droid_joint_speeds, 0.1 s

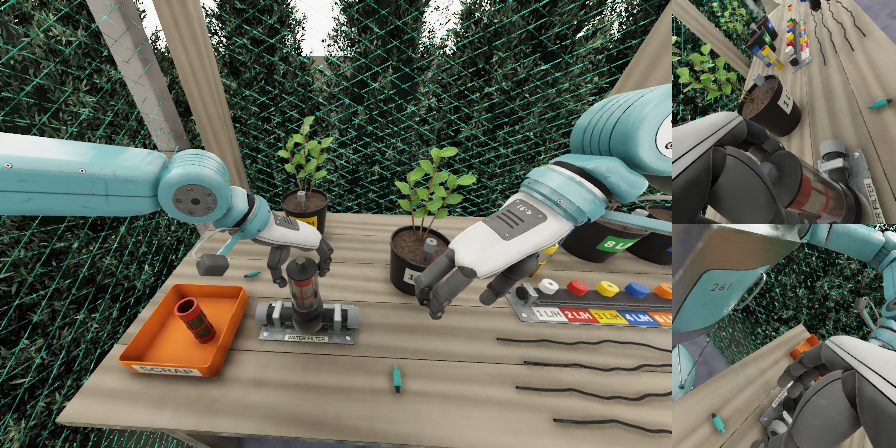R joints 106 67 -67 130 126 -76 -29, 350 -177 235, 0 0 -100, -10 100 0, 58, tips 15 10 125, 21 83 126, 4 83 126. L joints 131 33 -114 114 105 -37 4, 470 31 162, 0 1 -100, -33 95 0, 56, tips 15 -11 124, 21 -82 125, 4 -82 125. Torso joints 196. Base. Camera 203 -7 482, 79 -7 -61, -9 -100 0

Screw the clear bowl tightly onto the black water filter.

[0.02, -0.01, 0.01, 0.01, 0.00, 0.00, 0.03, 0.39, 0.000, 0.000, 0.000, 0.000, 0.000, 0.000, 0.000, 0.000, 0.000, 0.32, -0.15, -0.19, 0.45, -1.52, -0.21, 2.73, 0.42, 0.000, 0.000, 0.000, 0.000, 0.000, 0.000, 0.000, 0.000, 0.000, -0.003, 0.000, 0.000, 0.00]
